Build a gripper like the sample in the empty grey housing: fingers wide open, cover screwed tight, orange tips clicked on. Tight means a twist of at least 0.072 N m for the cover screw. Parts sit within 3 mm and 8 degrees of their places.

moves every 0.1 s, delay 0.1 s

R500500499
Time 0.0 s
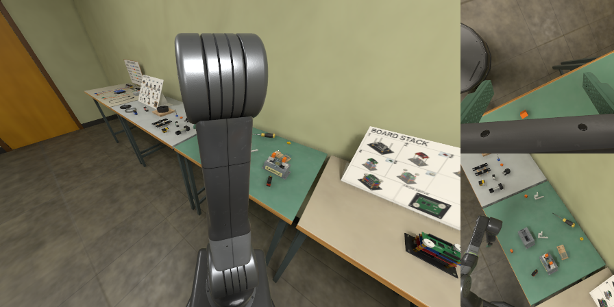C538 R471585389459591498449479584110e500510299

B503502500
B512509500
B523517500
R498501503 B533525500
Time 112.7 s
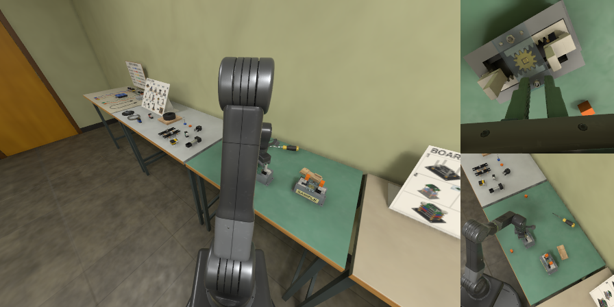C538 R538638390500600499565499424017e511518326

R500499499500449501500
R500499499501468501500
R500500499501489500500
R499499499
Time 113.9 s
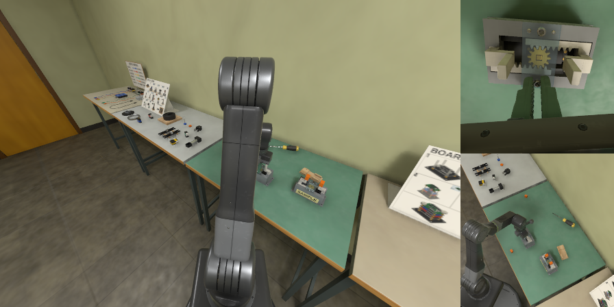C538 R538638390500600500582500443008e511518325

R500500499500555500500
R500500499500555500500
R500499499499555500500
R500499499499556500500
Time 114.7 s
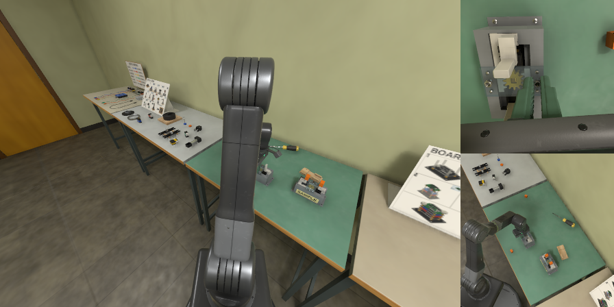C538 R538638390500600500435500424008e511518325

R500499498500555500500
R500499498499555500500
R500499498499555500500
R500499498500555500500
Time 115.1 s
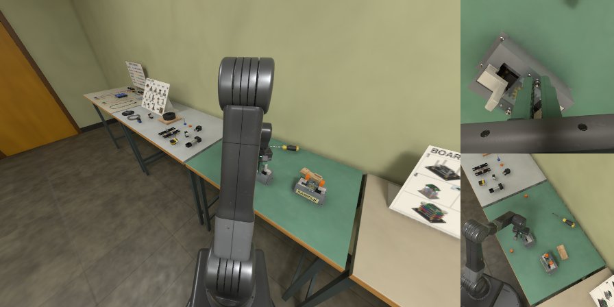C538 R538638390500600500400500508008e511518325

R500499498500556500500
R499499498500556500500
R499499498500555500500
R499499498500555501500
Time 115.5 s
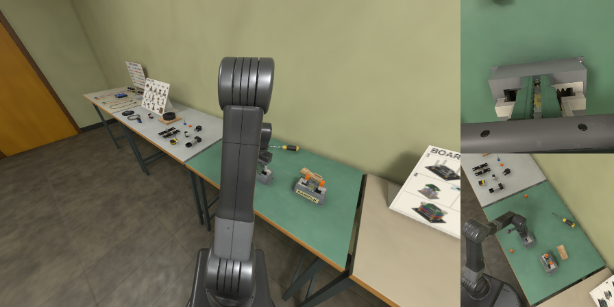C538 R538638390501600500432500573008e511518325

R499499498500555501500
R499499498500555500500
R499499499500555500500
R499499499500556500500
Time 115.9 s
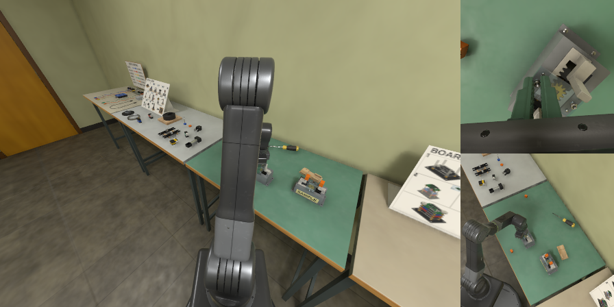C538 R538638390500600500508500600008e511518325

R499499499500556500500
R499499499500555500500
R499499499500555500500
R499499499501555500500
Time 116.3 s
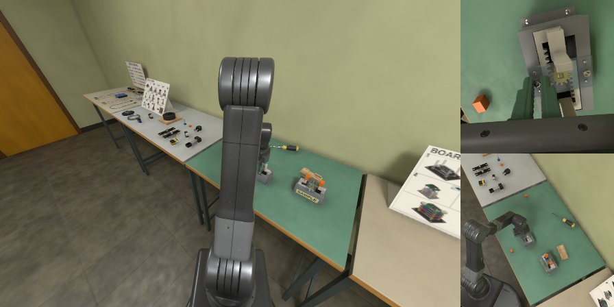C538 R538638390500600499580500561008e511518326

R499499499501551500500
R499499499500532500500
R499499499500512500500
hold
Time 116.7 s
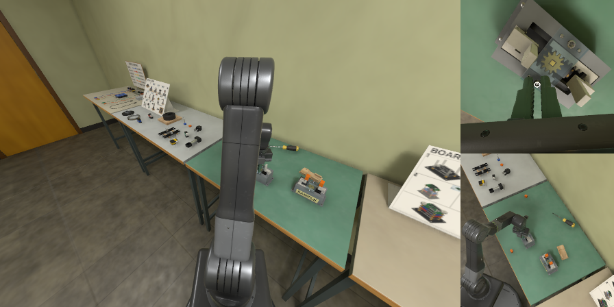C538 R538638390500600500600500505008e511518326

hold
R500499499500499500510
R500499499500500500509
R499499499500500500500
hold
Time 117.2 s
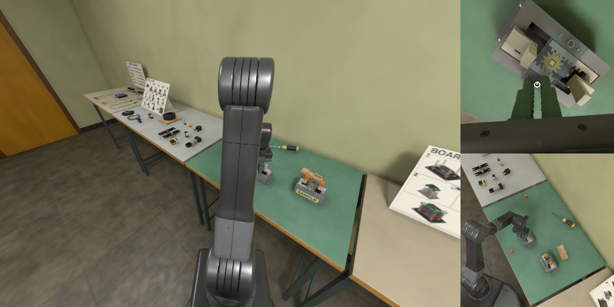C538 R538638390500600500600500505008e511518326

hold
hold
R500499499500496500500
R500499499500477500500
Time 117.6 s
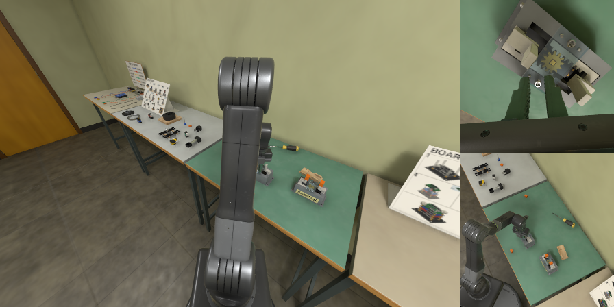C538 R538638390500600500600500506017e511518326

R500499500500456500500
R500500500500447500500
R500500499500445500500
R500499499500445500500
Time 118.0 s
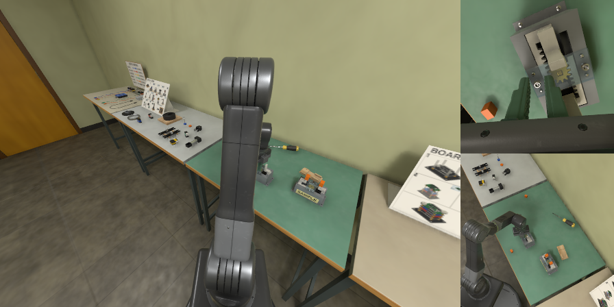C538 R538638390500600500576500565017e511518326

R500499499500445500500
R500499499500444501500
R499500499500444501500
R499500499500445500500
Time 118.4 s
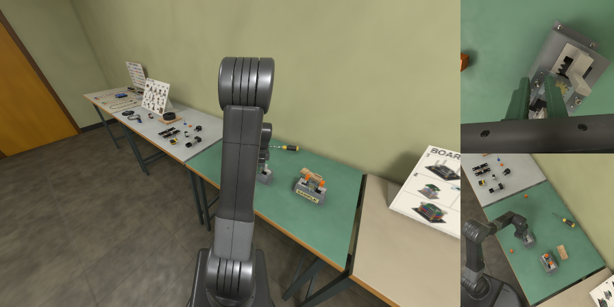C538 R538638390500600500502500600017e511518326

R500499499500445500500
R500499499500445500500
R500499499500445500500
R499499499500445500500
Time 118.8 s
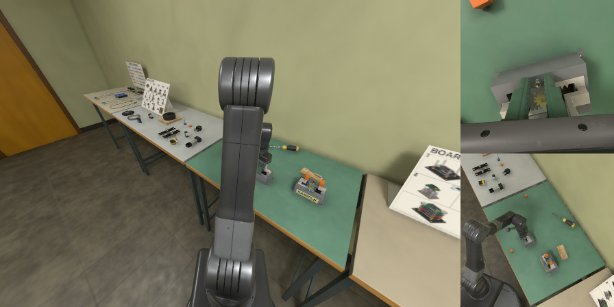C538 R538638390500600500421500561017e511518326

R500499499500445500500
R500500499500445500500
R500500499500445500500
R499499499500444500500
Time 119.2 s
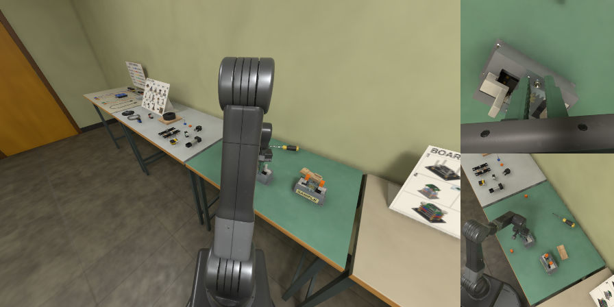C538 R538638390500600500400500493017e511518326

R499499499500444500500
R500499499501445500500
R500500499501445500500
R500500499500445500500
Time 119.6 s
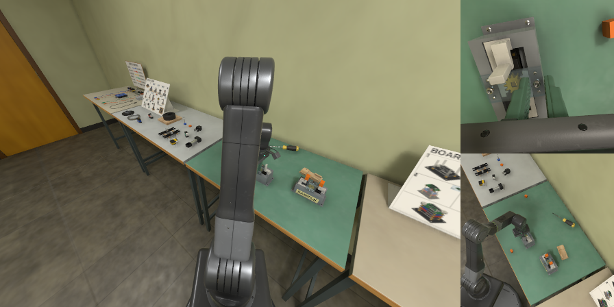C538 R538638390500600500439500421017e511518325

R500499499500445500500
R500499499500445500500
R499499499500445500500
R499500500500445500500
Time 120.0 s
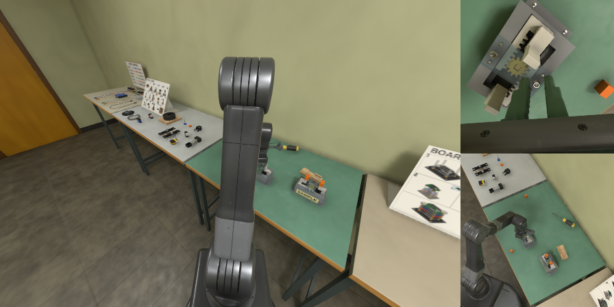C538 R538638390500600500518500402017e511518326

R500500500500445500500
R500499499501444500500
R500499499501448500500
R500499499500468500500
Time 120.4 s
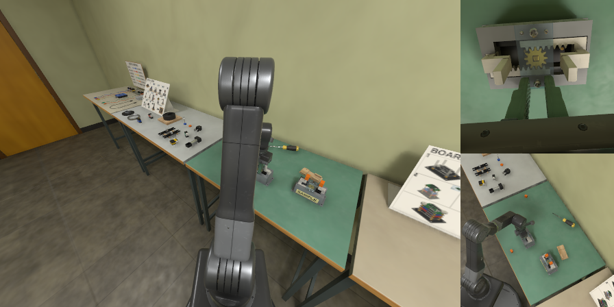C538 R538638390500600500585500447017e511518326

R500499499500489500500
hold
R499500499500500500483
R499500499
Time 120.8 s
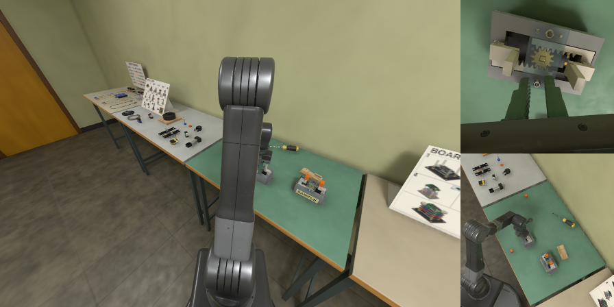C538 R538638390500600500593500464017e511518326

hold
hold
hold
hold
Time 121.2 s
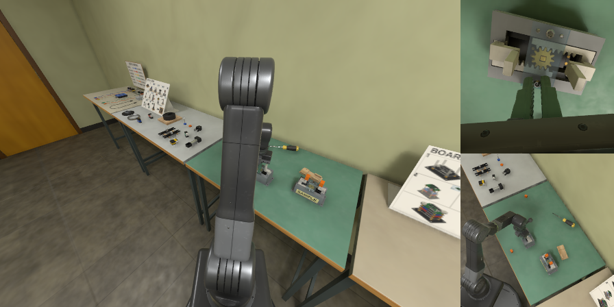C538 R538638390500600500593500464008e511518326

R500499499500504500500
R500499499500524500500
R500499499500544500500
R500499499500553500500
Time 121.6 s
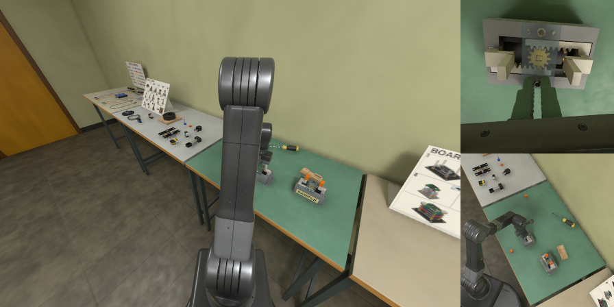C538 R538638390500600500576500435008e511518326

R500499499500555500500
R500499499500555500500
R500499499500555499500
R500499499500555499500
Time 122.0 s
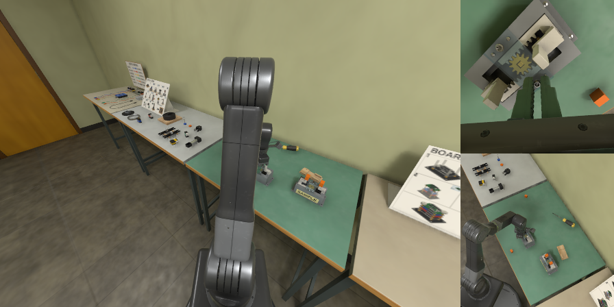C538 R538638390500600500502500400008e511518326

R500499499500555500500
R500499499500556500500
R500499499500556500500
R500499499500555500500
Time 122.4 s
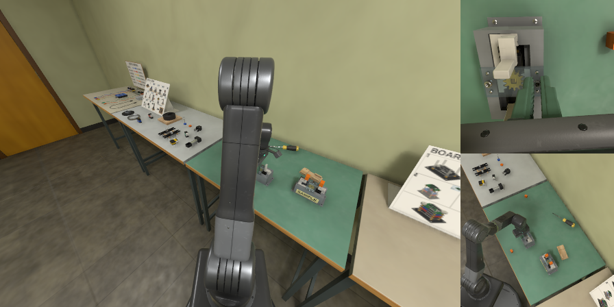C538 R538638390500600500435500424008e511518326

R500499498500555500500
R500499498500555500500
R500499498500555500500
R500499498500555500500
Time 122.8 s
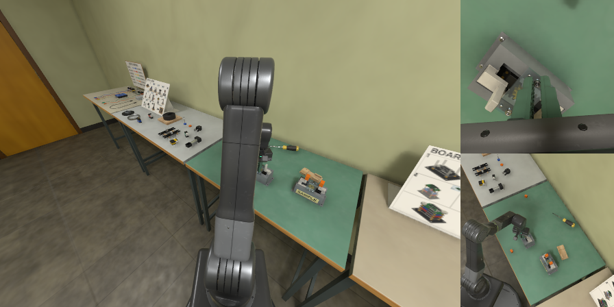C538 R538638390500600500400500508008e511518325

R500499498500556500500
R499499498500556500500
R499499498500555500500
R499499499500555500500
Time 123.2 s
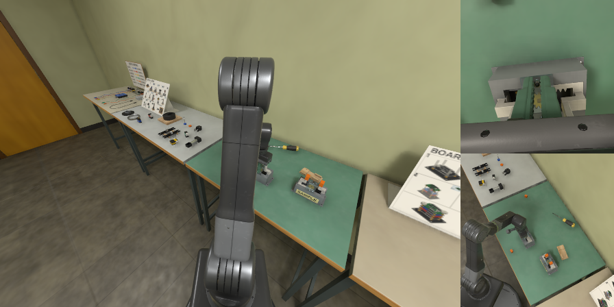C538 R538638390500600500432500573008e511518325

R499499499500555501500
R499499499500555501500
R499499499500555500500
R499499499500555500500
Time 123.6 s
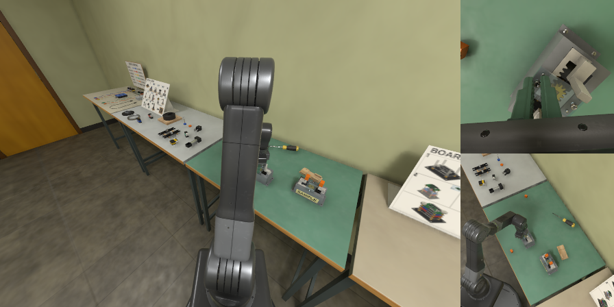C538 R538639390500600500508500600008e511518326

R499499499500555500500
R499499499500556500500
R499499499500556500500
R499499499500555500500
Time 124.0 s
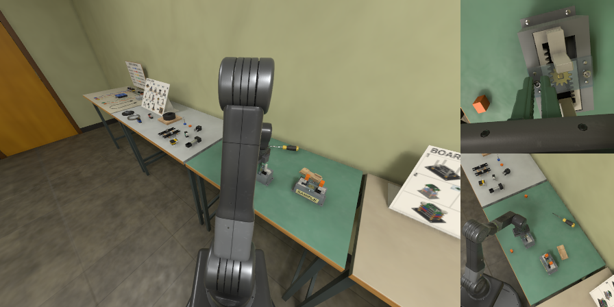C538 R538639390500600500580500560008e511518326

R499499499500551500500
R500499499500532500500
hold
R500499499500502500500
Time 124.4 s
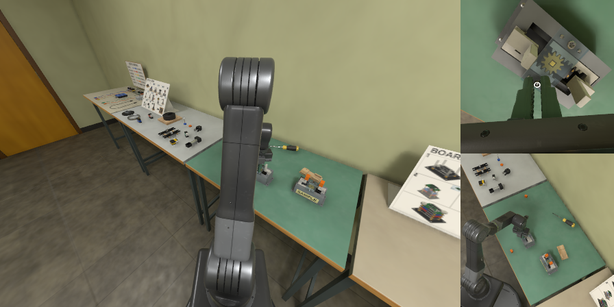C538 R538639390500600500600500505008e511518326

hold
hold
R499499499500500500510
R499499499500500500509
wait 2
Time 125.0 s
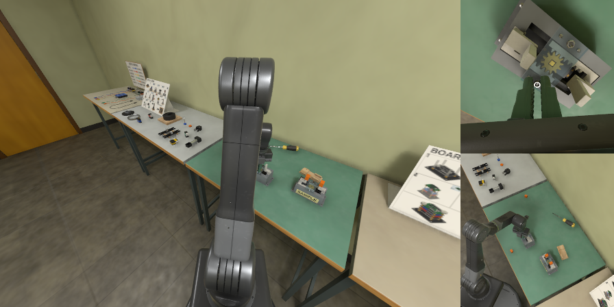C538 R538639390500600499600500505008e511518326

hold
R500499499
R500499499501496500500
R500499499501476500500
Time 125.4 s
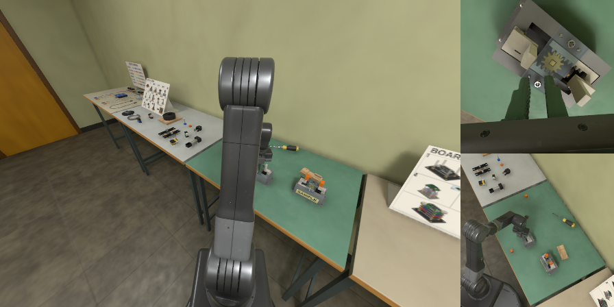C538 R538638390500600500600500505017e511518326

R500500499500456500500
R500500499500447499500
R500500499500445500500
R499499499500445500500
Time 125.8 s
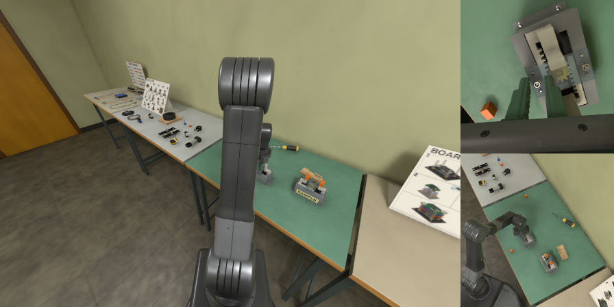C538 R538638390500600500576500565017e511518326

R500499499500445500500
R499499499500444500500
R500500499500445500500
R500500499500445500500
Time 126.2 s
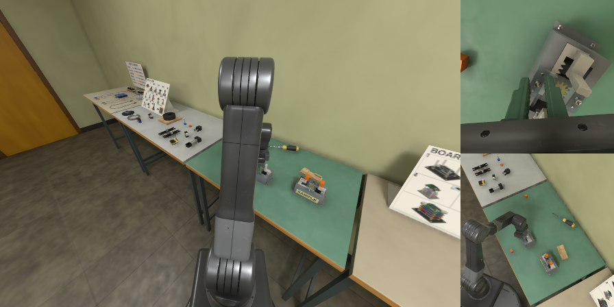C538 R538638390500600500503500600017e511518326

R500499499500445500500
R499499499500445500500
R499500499500445500500
R500500499500444500500
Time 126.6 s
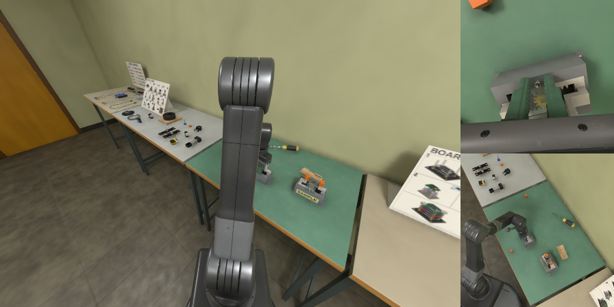C538 R538638390500600500428500569017e511518326

R500499499500448500500
R500499499500468500483
R500499499500489500500
hold
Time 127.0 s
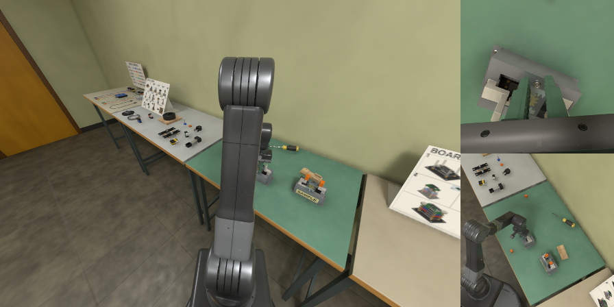C538 R538638390500600500401500516014e511518326

hold
hold
hold
R500500499500513500500
R500500499500535500500
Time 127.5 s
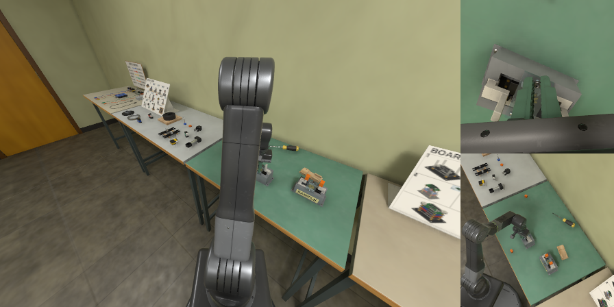C538 R538638390500600500402500518008e511518326

R500500499500550500500
R500500499500554500500
R500500499500555500500
R500500499500555500500
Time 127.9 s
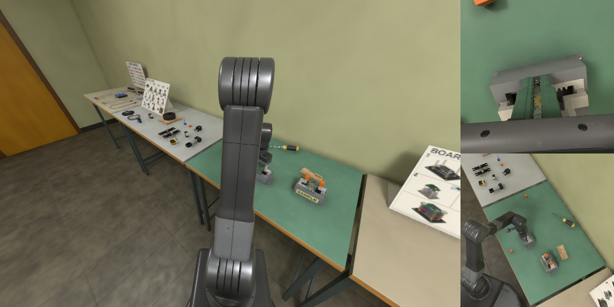C538 R538638390500600500439500580008e511518326

R500500499500555500500
R500500499500555500500
R500500499500555500500
R500499499500556500500
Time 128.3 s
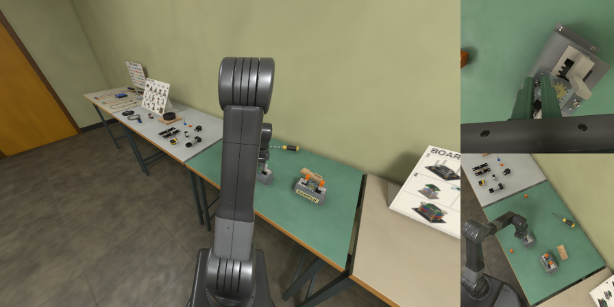C538 R538638390500600500518500598008e511518326

R500499499500556500500
R500499498500555500500
R500499499500555500500
R499499499500556500500
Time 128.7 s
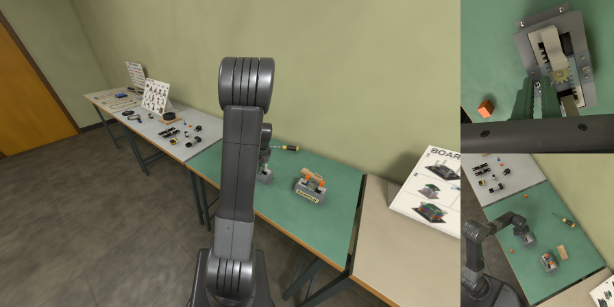C538 R538638390500600500585500552008e511518325

R499499499500543500500
R500500499500521500500
hold
hold
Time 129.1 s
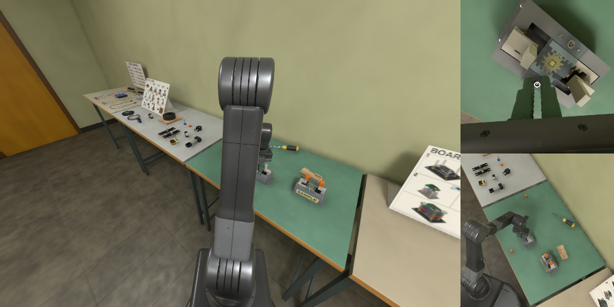C538 R538638390500600500600500505008e511518326

R500500499500499500510
hold
hold
hold
hold
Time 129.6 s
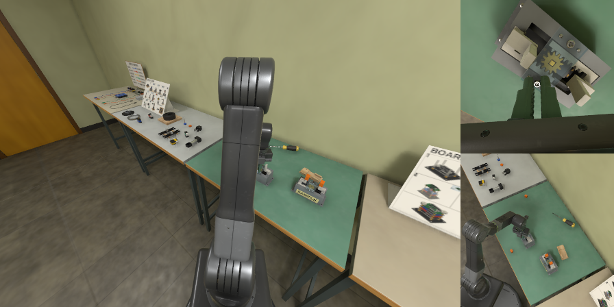C538 R538638390500600500600500505013e511518326

hold
hold
hold
R499487500502493499500
R499475503505484498500
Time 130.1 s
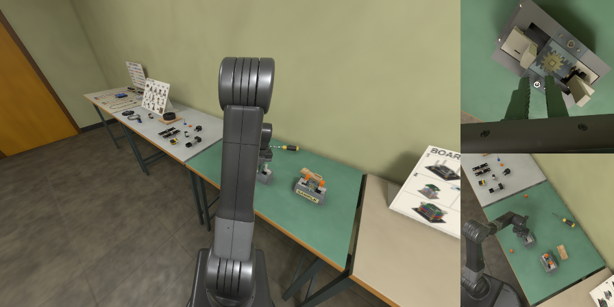C538 R538638390500600500600500507018e511518326

R497468508508470496500
R495468514510458494500
R493474519509452492500
R492483523507450490526
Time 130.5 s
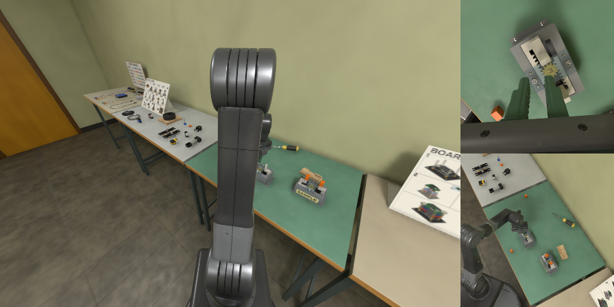C538 R536625395503599514584490554018e509514316

R490490525505450489500
R490495525504451488500
R490498525503451487500
R490500524502451487500
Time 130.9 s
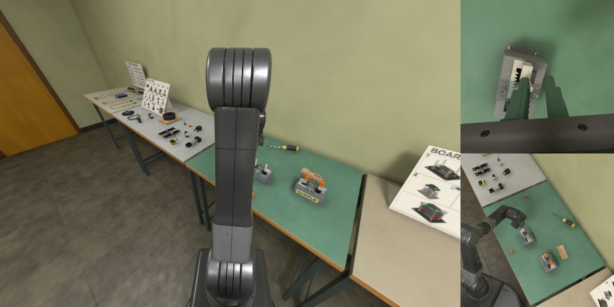C538 R532621406506597524522475594018e507514316

R489503524501451486500
R490504525501451485500
R490505525501451484500
R489505524501452484500
